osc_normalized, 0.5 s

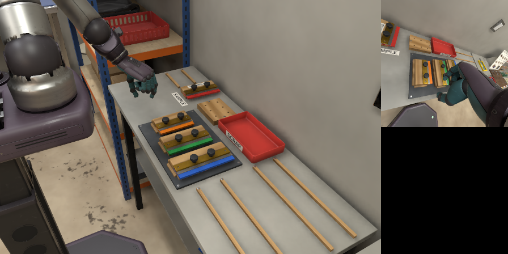R 335 104 1024, 0 0 -100, 83 -56 0, 22, tips 15 21 124, 15 73 125, 6 43 74, -10 40 66, -22 39 59. Base. Camera 76 -731 1552, 36 71 -61, 89 -46 0

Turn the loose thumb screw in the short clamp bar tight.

done
